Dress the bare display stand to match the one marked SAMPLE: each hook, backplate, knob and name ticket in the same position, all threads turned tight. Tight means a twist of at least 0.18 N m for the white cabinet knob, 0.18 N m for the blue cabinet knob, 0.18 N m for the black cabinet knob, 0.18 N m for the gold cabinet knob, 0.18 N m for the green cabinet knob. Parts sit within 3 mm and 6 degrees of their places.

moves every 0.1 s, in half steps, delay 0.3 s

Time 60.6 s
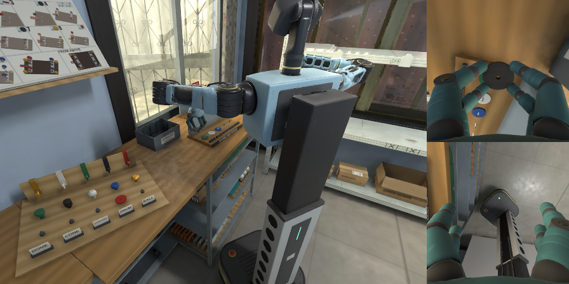C531 R614604534500600500594500466112t519434631i519566631m481566631r481434631e684558502 L485642521500600500409500540028t519523631i519479631m481480631r481521630e460567451

B511460461
B509467467
B507475475
B505483483
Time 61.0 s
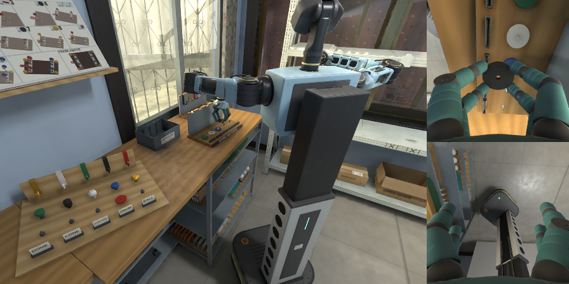C531 R650604541499600500588500452112t519434631i519566631m481566631r481434631e714558499 L520642548499600500416499554028t519523631i519479631m481480631r481521630e484567483

B502491491
hold
hold
hold
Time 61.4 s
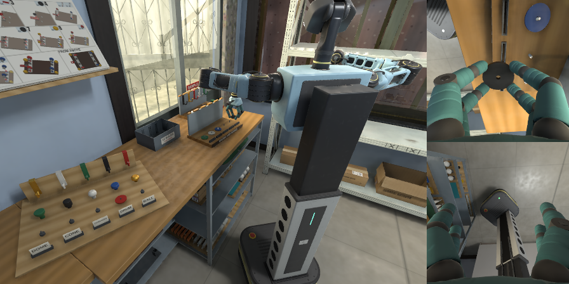C531 R669604543499600500584500445112t519434631i519566631m481566631r481434631e729558496 L540642560499600500420499561028t519523631i519479631m481480631r481521630e499567498

hold
hold
hold
hold
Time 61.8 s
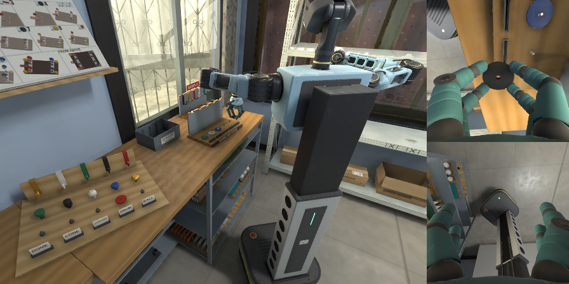C531 R669603542500600500583500445112t519434631i519566631m481566631r481434631e730558495 L540642560500600500421500561028t519523631i519479631m481480631r481521630e500567499

hold
hold
hold
hold
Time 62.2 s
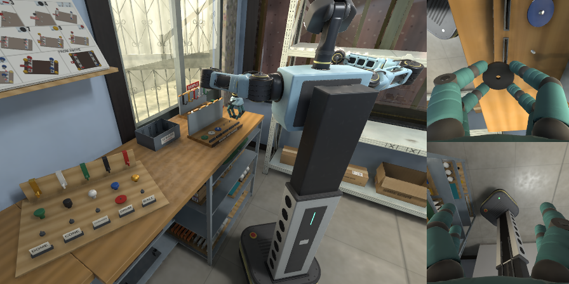C531 R670604542500600500583500445112t519434631i519566631m481566631r481434631e730558495 L541642560499600500421500561028t519523631i519479631m481480631r481521630e500567499

hold
L483504511
L462510526
L438520545
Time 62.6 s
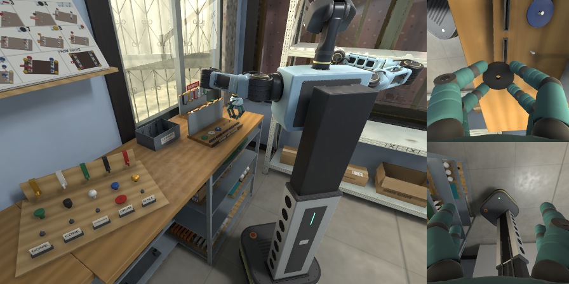C531 R669603542500600500583500445112t519434631i519566631m481566631r481434631e730558495 L541642560500600500421500561028t519523631i519479631m481480631r481521630e500567499

L426528555
L435540548t500493498i499511497m499510497r499491497
L456544532t500492498i499512496m499511497r499489497
L478532513502500501500t500491498i499513496
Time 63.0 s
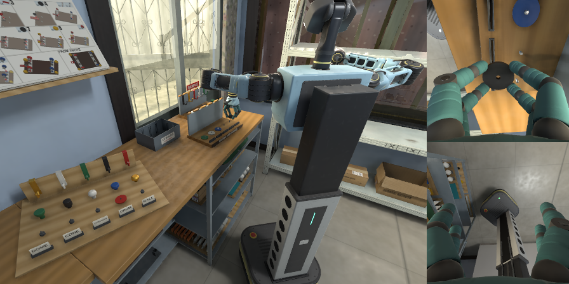C531 R670603542500600500583500445112t519434631i519566631m481566631r481434631e730558495 L533645566500600500421500561028t519523631i519479631m481480631r481521630e501568499

L492514504
hold
Lt500495499i499509498m499507498r499493498
hold
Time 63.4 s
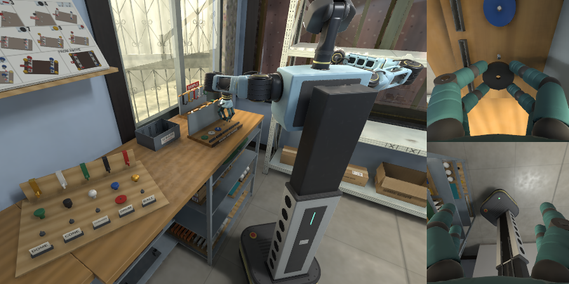C531 R669603542500600500583500445112t519434631i519566631m481566631r481434631e730558495 L526651572500600500421501561027t519522631i519479631m481480631r481521630e504572502

L497500497i499509497
L493510491
L489520483
L486528480
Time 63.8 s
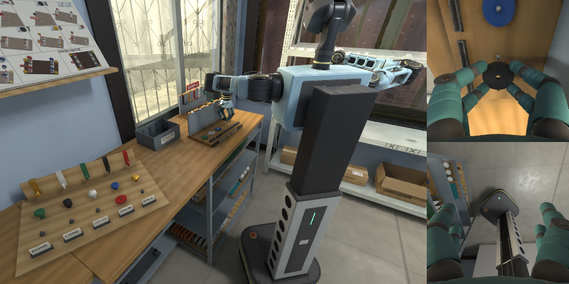C531 R669603542500600500583500445112t519434631i519566631m481566631r481434631e730558495 L526652572500600500421500561028t519523631i519478631m481480631r481521630e504573502

L487530482
L492526488
L496522494
L499516497
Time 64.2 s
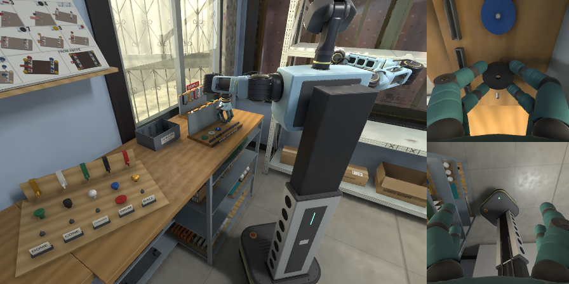C531 R669603542500600500583500445112t519434631i519566631m481566631r481434631e730558495 L524655570500600500421500561028t519523631i519478631m481480631r481521630e503574501

L500514496
L500510496
hold
hold
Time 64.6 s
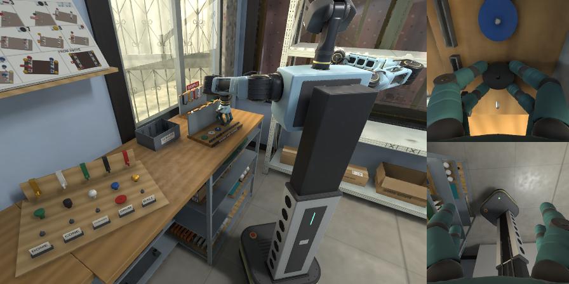C531 R669603542500600500583500445112t519434631i519566631m481566631r481434631e730558495 L523660569500600500421500561028t519523631i519478631m481480631r481521630e503576500

hold
Lt500496498i500507498m500506498r500494498
L501498498500502500500t500499500i500502500m500502500r500498500
Lt500501500i500499500m500499500r500501500
Lt500503500i500497500m500497500r500503500
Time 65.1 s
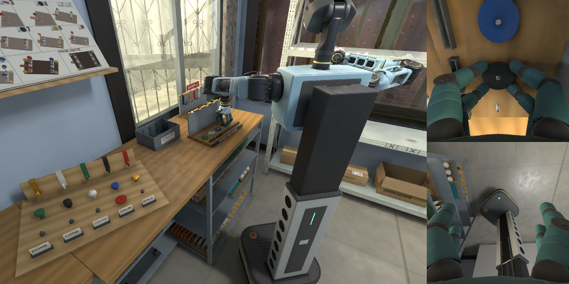C531 R670603542500600500583500445112t519434631i519566631m481566631r481434631e730558495 L523661569500600500421500561028t519523631i519478631m481480631r481521630e503576500

Lt500504500i500496500m500496500r500504500
L499496497
L499480497i500497500m500496500
L499460497r500502500
